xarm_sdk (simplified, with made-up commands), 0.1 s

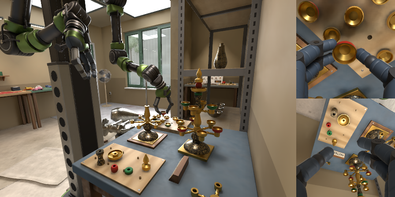R 300 -229 327, 19 10 -98, -49 87 0, 35, tips 0 -26 145, 12 25 146, -12 25 146. L 408 171 95, 0 0 -100, 73 69 0, 27, tips 0 23 144, 12 -21 146, -12 -22 146. Base. Camera 748 -556 333, -51 84 -19, 86 51 -3
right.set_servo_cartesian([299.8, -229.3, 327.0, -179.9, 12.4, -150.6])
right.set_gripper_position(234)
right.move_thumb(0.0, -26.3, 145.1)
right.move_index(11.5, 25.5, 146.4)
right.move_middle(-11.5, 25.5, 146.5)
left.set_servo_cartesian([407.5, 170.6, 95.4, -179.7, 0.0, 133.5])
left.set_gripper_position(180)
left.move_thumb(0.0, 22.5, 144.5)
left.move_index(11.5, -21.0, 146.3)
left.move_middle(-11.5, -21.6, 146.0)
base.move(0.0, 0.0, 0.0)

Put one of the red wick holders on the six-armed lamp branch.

right.set_servo_cartesian([300.2, -229.2, 326.9, -179.9, 12.4, -150.6])
right.set_gripper_position(236)
right.move_thumb(0.0, -26.4, 145.0)
right.move_index(11.5, 25.2, 146.1)
right.move_middle(-11.5, 24.7, 146.3)
left.set_servo_cartesian([363.4, 127.1, 128.3, -179.5, -0.2, 132.0])
left.set_gripper_position(81)
left.move_thumb(0.0, 11.3, 141.1)
left.move_index(11.5, -11.8, 143.7)
left.move_middle(-11.5, -12.3, 143.4)
base.move(-0.1, 0.0, 0.0)
